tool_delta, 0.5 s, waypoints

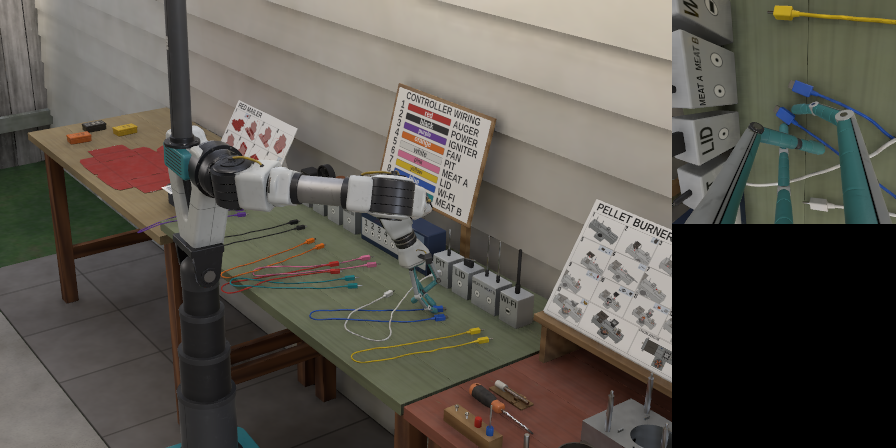R 267 1312 2480, 42 91 1, -91 42 -1, 50, tips 0 54 154, 17 10 200, -18 10 200. Base. Camera 1330, 0 40 92, 100 0 0

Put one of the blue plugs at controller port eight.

R500500501500500500478t500500500i490494500m510494500
